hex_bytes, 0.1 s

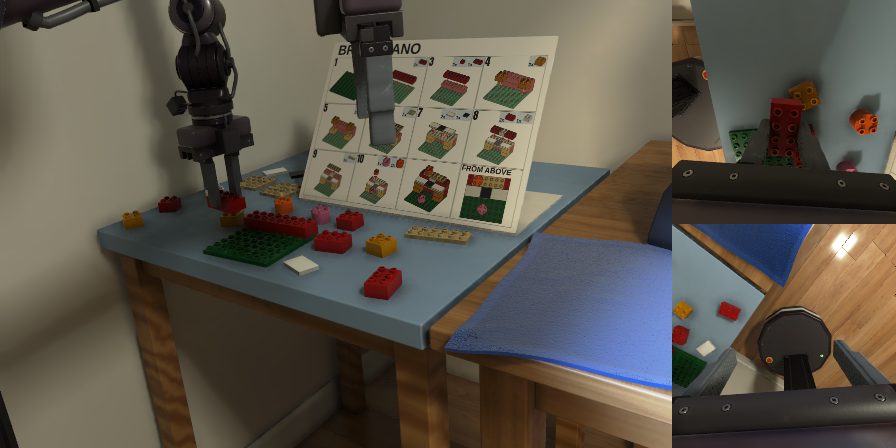R 24 118 588, 0 100 0, 6 0 -100, 110. L -209 305 989, 0 100 0, 71 0 70, 30. Base. Camera 1129, -3 35 94, 100 9 0

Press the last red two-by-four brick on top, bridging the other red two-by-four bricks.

8008008008008008000007008627EA7FE7FF771FFF800800800
